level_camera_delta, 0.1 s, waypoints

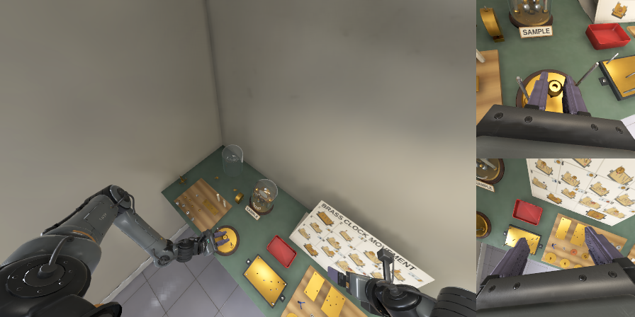R 342 619 -5, 6 97 25, 97 0 -22, 94. L -66 884 155, 75 57 34, 41 0 -91, 27. Base. Camera 966, 0 81 59, 100 0 0

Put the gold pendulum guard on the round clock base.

R500500500 L499509500500500500473
